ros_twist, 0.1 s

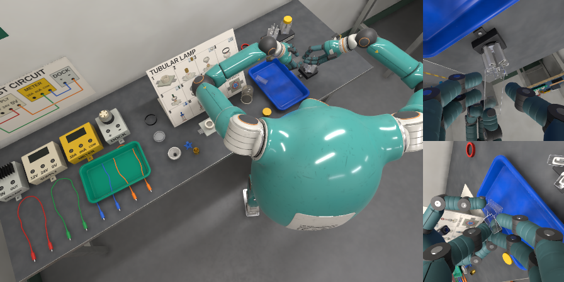R 487 -83 174, 22 70 -68, -17 -66 -73, 1, tips 0 -10 145, 12 11 147, -12 4 145. L 500 -45 156, 27 -69 -67, 94 5 33, 27, tips 0 23 145, 12 -21 147, -12 -22 147. Base. Camera -281 307 1074, 39 4 -92, -1 -100 -5

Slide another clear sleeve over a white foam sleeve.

right_twist: {linear: {x: -0.008, y: -0.017, z: 0.020}, angular: {x: 0.00, y: 0.04, z: -0.04}}
right_gripper: {position: 0.000}
right_thumb: {thumb_x: 0.000, thumb_y: 0.000, thumb_z: 0.000}
right_index: {index_x: 0.000, index_y: 0.000, index_z: 0.000}
right_middle: {middle_x: 0.000, middle_y: 0.000, middle_z: 0.000}
left_twist: {linear: {x: -0.020, y: 0.062, z: 0.055}, angular: {x: 0.05, y: -0.09, z: -0.13}}
left_gripper: {position: 0.027}
left_thumb: {thumb_x: 0.000, thumb_y: 0.000, thumb_z: 0.000}
left_index: {index_x: 0.000, index_y: 0.000, index_z: 0.000}
left_middle: {middle_x: 0.000, middle_y: 0.000, middle_z: 0.000}
cmd_vel: {linear: {x: 0.000, y: 0.000}, angular: {z: 0.00}}
